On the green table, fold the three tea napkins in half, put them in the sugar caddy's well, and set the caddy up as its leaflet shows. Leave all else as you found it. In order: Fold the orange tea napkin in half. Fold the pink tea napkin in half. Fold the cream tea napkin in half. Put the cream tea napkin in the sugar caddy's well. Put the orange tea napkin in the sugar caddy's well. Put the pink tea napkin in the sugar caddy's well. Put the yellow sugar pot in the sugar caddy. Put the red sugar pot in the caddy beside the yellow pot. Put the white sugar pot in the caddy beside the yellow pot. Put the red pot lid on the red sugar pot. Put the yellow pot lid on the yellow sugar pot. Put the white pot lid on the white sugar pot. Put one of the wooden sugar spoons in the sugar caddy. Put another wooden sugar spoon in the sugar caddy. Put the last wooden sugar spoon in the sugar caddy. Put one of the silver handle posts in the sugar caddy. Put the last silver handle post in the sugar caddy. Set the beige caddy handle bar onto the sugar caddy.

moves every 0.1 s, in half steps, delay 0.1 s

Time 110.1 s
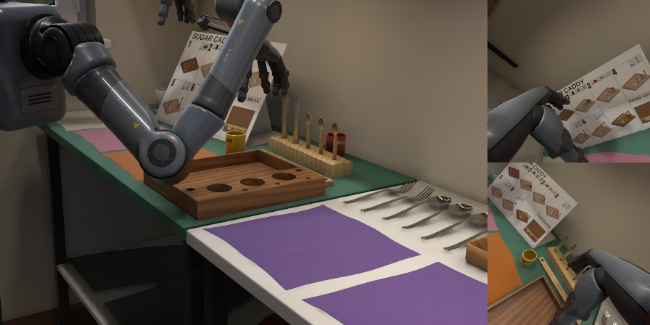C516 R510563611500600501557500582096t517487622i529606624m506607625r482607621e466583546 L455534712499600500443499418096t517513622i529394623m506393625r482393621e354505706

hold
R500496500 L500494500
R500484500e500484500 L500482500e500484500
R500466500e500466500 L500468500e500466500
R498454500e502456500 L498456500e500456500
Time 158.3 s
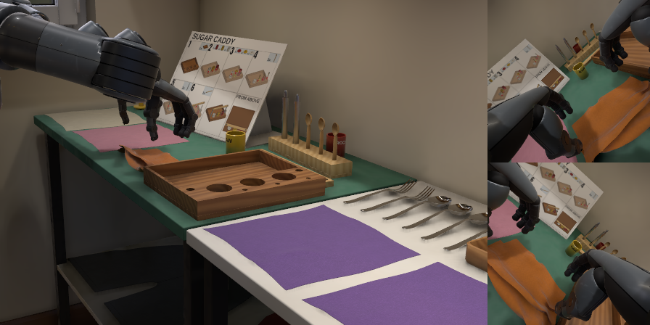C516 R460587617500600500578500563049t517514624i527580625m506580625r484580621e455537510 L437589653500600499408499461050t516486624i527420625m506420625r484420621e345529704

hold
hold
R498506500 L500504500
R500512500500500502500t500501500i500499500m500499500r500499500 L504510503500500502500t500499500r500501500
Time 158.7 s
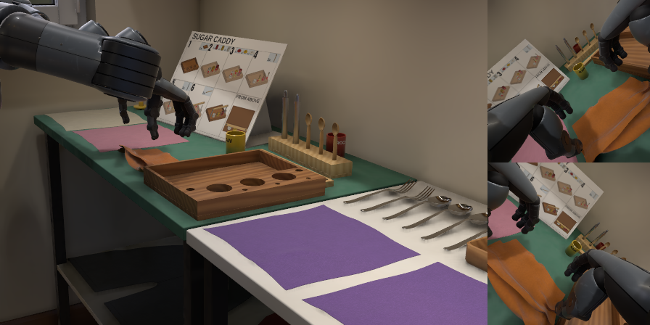C516 R460587617500600499578500563049t517514624i527580625m506580625r484580621e455537510 L437589653500600499408500461050t516486624i527420625m506420625r484420621e345529704

R500522500497500504500 L507520505499500506500i500501500m500501500
R500530500497500504500t500502500i500498500m500498500r500498500 L511530506499498508500t500498500i500502500m500502500r500502500
R500534500497500506500t500505499 L513536504497498508500t501495500i500503500
R500538500497500506500t500501500 L513536504497500508500t500498500i500502500m500502500r500502500
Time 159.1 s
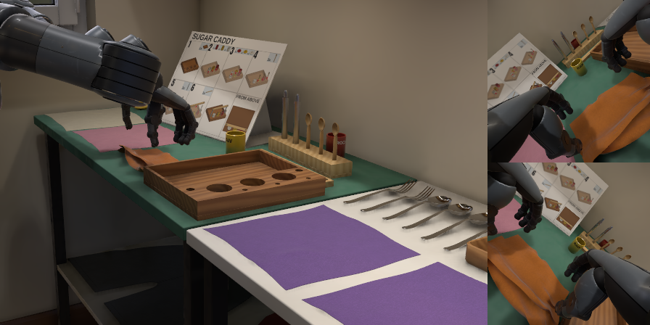C516 R460591617498600498578503563048t517515624i526579625m506579625r485579621e455539511 L438593654496600499408496461048t517486624i526421625m506421625r485421621e347530703

R500540500497500506500t500504499i500497499m500498499r500499500 L511536504497500508500t500494500i500503500m500502500
R500538500497500506500t500499500i500499500m500499500 L509538506499500506500t500501500i500501500m500501500
R500534500 L506536503499500504500t500501500i500499500
R500532500 L502532500i500499500
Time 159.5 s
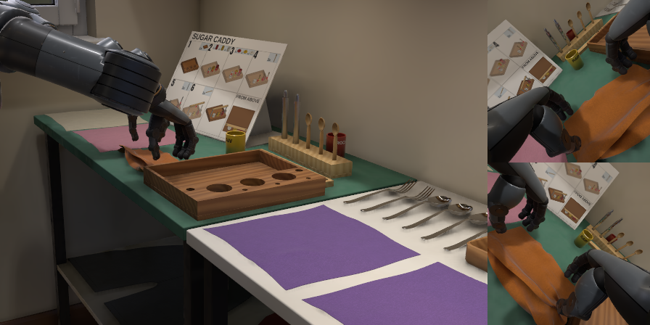C516 R460600617493600495578508563042t517518623i526577625m506577624r485577621e454542512 L440602655490599497409490461042t517482624i526424625m506423625r485423621e350534702

R498524500 L500524500
R500514500 L500514500
R500508500 L500508500
L500502500
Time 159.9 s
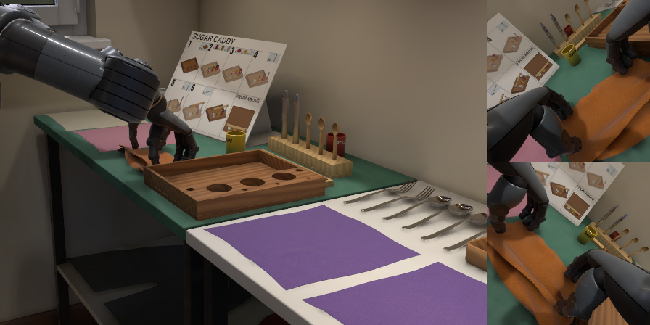C516 R461605617493600495578508563044t517517624i526577625m506577625r485577621e454545512 L441607655490599496409489461044t517483624i526423625m506423625r485423621e351537701

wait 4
L500500500
R500500500 L500502500
R500502500
L500502500
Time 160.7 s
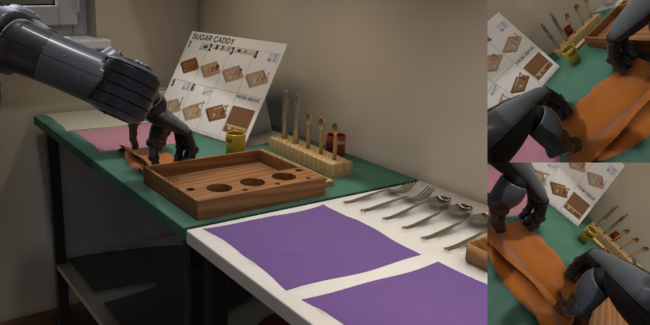C516 R460605617493600495578508563044t517517624i526577625m506577625r485577621e454545512 L441607655490599496409489461044t517483624i526423625m506423625r485423621e351537701

R498502500 L500502500
R498502500 L498502500
R500502500 L498502500
R500502500 L500502500
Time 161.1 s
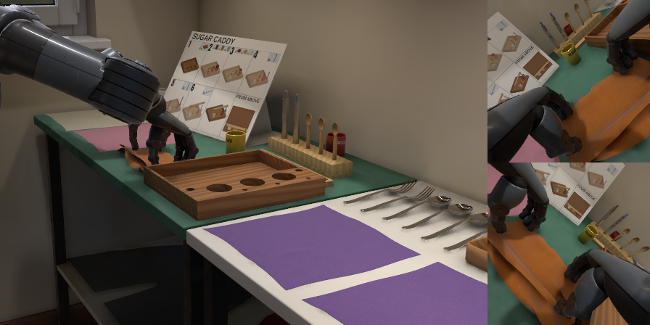C516 R460606617493600495578508563044t517517624i526577625m506577625r485577621e454546512 L441608655490599496409489461044t517483624i526423625m506423625r485423621e351538701

hold
hold
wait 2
R502500500 L500500500
R504502503 L502502500
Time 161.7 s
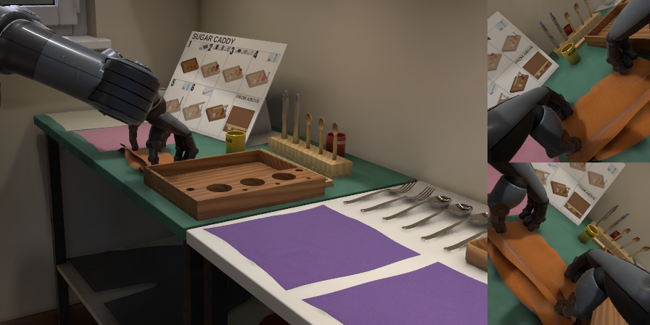C516 R460606617493600495578508563044t517517624i526577625m506577625r485577621e454546513 L441608655490599496409489461044t517483624i526423625m506423625r485423621e351538701

R505502505 L504502503
R509502506 L507502505
R513502506 L511502506
R515502509 L511504506
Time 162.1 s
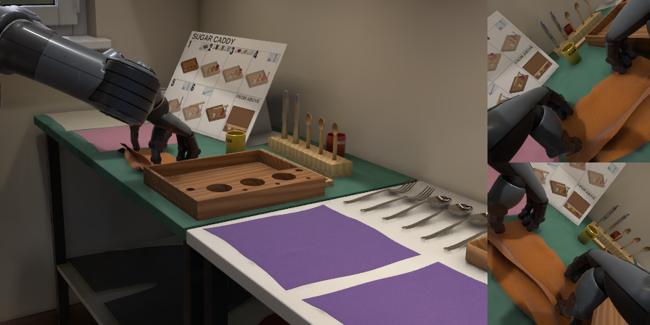C516 R462607618493600495578508563044t517516624i526577625m506577625r485577621e454546513 L442609656490599496409489461043t517483624i526424624m506424625r485423621e351538701

R515502509 L513504506m500499500
R515504509 L513502508i500497501
R517504509m500501500 L512502510m500498500
R519504510 L513504508i500496500
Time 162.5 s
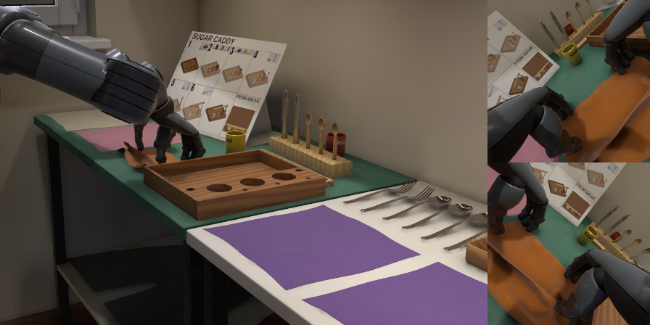C516 R465607619493600495577508563042t517516624i526575625m506576624r485577621e454546515 L444609657490599496409490461043t517483624i526425625m506423624r485423621e353538701

R519504510i500503500m500502500 L513504508
R517504509i500504500 L513504508i500495500
R517504509498500500500i500505500m500503500 L513504508i500495501
R517502509m500503501 L513504508
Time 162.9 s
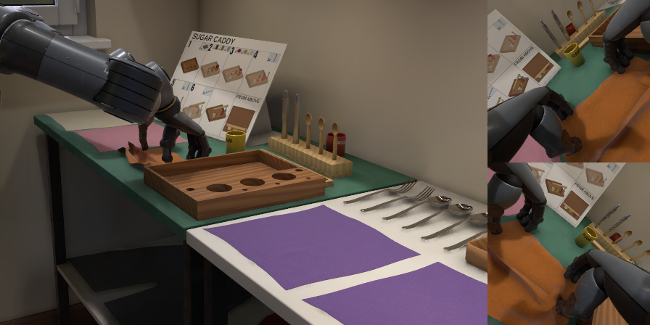C516 R468607621493600495578508563042t517516624i526574624m506576624r485577621e455546517 L447609658490599496409490461043t517483624i526425624m506423624r485423621e354538700

R517504509i500505501 L513504508
R516504511 L513506508
R517504509 L513504508i501494500
R519506510i500505500 L515504509
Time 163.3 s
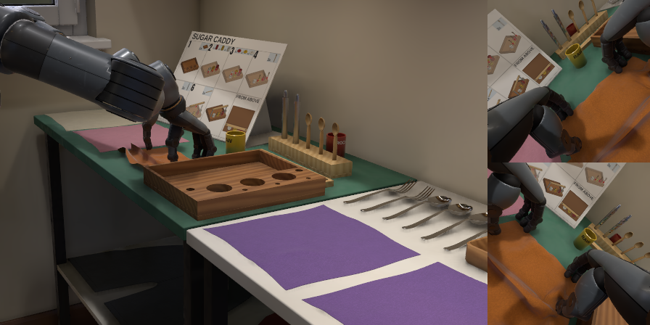C516 R471606623494600495578508563044t517516624i526576625m506577625r485577621e455547519 L449609660490599496409490461043t517483624i526425625m506423624r485423621e355538700

R519506510 L515506509i501493500
R517504509 L513504508
R515504509 L511504508
R511504506i500504501 L509504506
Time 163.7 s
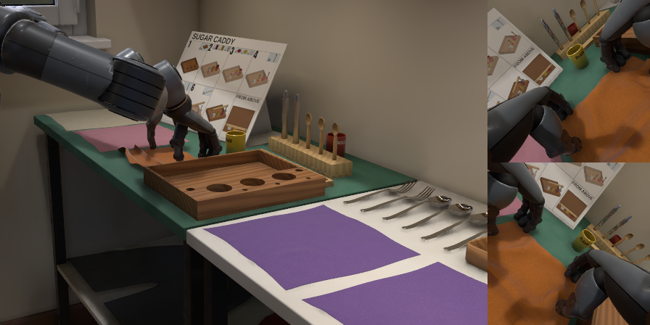C516 R474606625494600495578508563044t517516624i526578624m506577625r485577621e456547521 L451609661490599496409490461044t517483624i526423624m506423624r485423621e356539699

Ri500503501 Li500495501
hold
hold
hold
R502506500
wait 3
Rm500501500
Rm500501500
R502506500500500500500i500503500m500499500 L502506502500500500500
R500508500503500496500m500499500 L500508500503500496500
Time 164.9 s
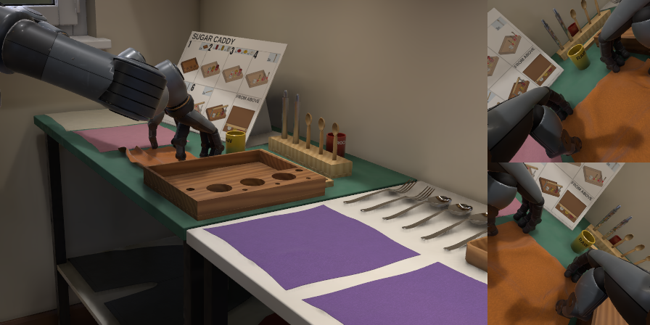C516 R475606626494600495578508563045t517516624i526577625m506578625r485577621e456547521 L452609662491599496409490461044t517483624i526423625m506423624r485423621e357539699

R500510500507500493500 L500510500504500491500
R498510498508500491500 L498510500504500489500
R498510500508500491500m500501500 L498508500504500491500
R500508500 L500508500503500494500
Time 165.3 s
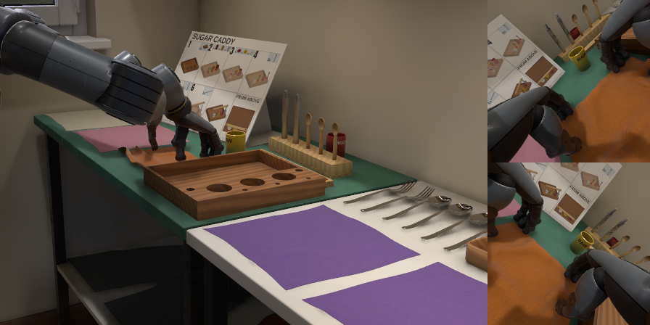C516 R475607625499600500578501563044t517516624i526577625m506577624r485577621e455548519 L452609662497600499408497461044t517483624i526423625m506423624r485423621e355540700

hold
R500508500500500500500
L500508502i500498500
Rt501501500i500499500 Li500499500
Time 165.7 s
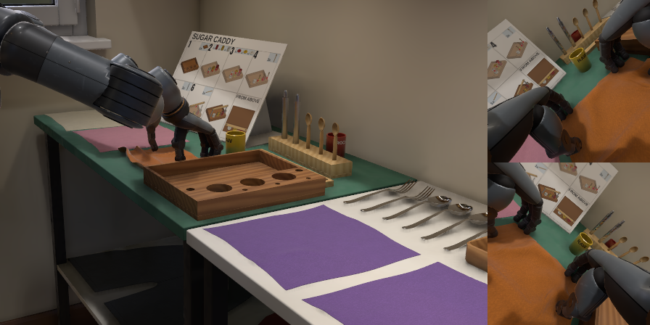C516 R475607626501600502578498563046t516516623i527580625m506577624r485577621e454549518 L452609662500600500408500461046t517484624i527421625m506423624r485423621e354541700

Rt501507500i500496500m500498500r500495500 L500510500t500496500i500502500m500503500r500504500
Rt502521496i499489498m500494499 Lt500495500i500505500m500505500r500505500
Rt503535491i499481496m500490498 Li499505500r500505500
Rt504540486i498479495m500488497r500496500 L500508502i499506500m500505500r500505500
R502506500i499483495m500488497r501494500 Lt501499500m500505501r500505500
